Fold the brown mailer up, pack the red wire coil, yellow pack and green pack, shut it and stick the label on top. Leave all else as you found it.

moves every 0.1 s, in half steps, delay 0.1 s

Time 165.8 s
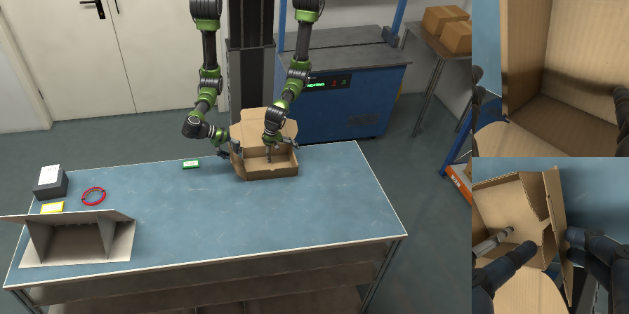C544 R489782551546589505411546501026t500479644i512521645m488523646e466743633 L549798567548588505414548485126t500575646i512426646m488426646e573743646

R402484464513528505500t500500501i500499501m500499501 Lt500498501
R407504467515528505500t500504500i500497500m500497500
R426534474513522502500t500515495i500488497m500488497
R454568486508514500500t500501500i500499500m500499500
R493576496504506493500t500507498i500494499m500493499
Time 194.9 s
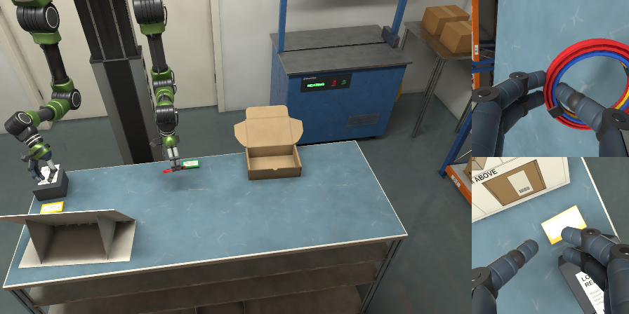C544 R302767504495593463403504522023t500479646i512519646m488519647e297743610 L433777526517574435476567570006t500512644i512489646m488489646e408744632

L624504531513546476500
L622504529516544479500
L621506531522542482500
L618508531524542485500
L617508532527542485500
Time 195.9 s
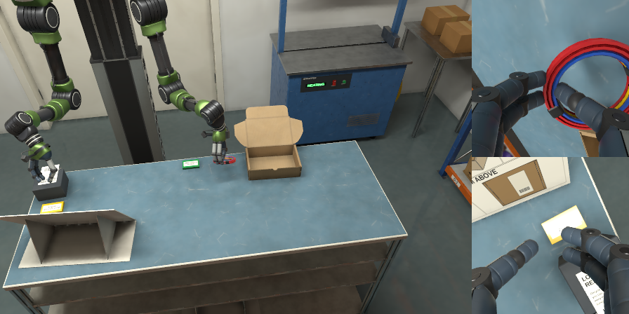C544 R302767504495593463402504522023t500479646i512519646m488519647e297743610 L480781539499588453538544581006t500512644i512489646m488489646e421741617

L605506532534538489500
L604506533534538489500
L604508533534540489500
L603508535533540488500
L604508533533540488500
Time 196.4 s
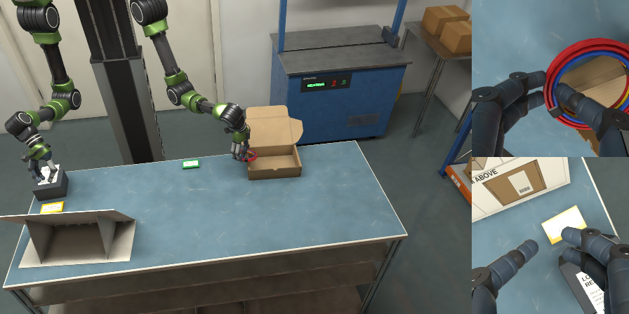C544 R302767504495593463402504522023t500479646i512519646m488519647e297743610 L502783546495597476562522575006t500512644i512489646m488489646e434736608

L601508533533538488500
L597508532531536489500
L569504523523526492500
hold
hold
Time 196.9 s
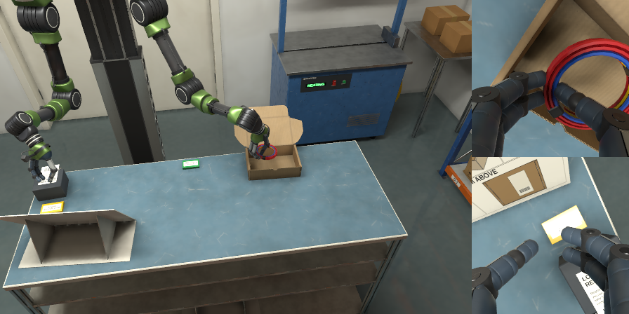C544 R302767504495593463402504522023t500479646i512519646m488519647e297743610 L522785553498600499581502559006t500512644i512489646m488489646e444730601

L499496501500502497500
L497496500
hold
B500502499
B500506496
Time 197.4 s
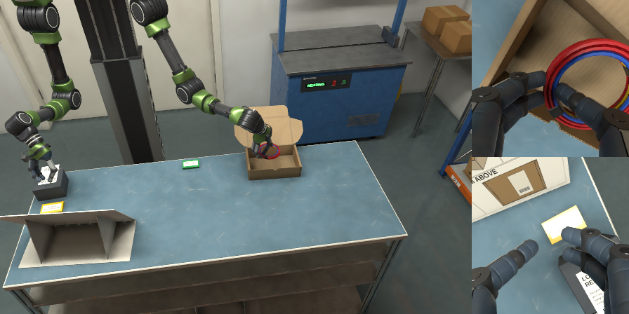C544 R302767504495593463403504522023t500479646i512519646m488519647e298743610 L524785553500600500582500557006t500512644i512489646m488489646e445730601

B500509495
hold
hold
hold
hold
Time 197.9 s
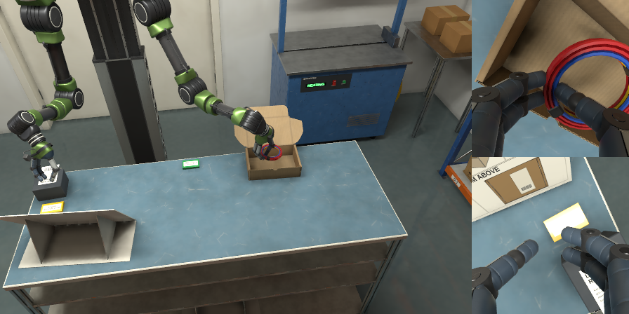C544 R304767505495593463403503523023t500479646i512519646m488519647e300743611 L526786552499600500583500556006t500512644i512489646m488489646e447730600

hold
hold
hold
L513520505
L520540506
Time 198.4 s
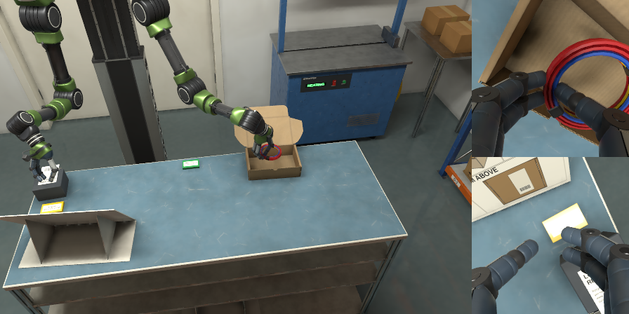C544 R303767505495593463403504523023t500479646i512519646m488519647e300743611 L525785552500600500583500556006t500512644i512489646m488489646e447730600

L520558506
L513568505
L506572503
L500572503
L499556501
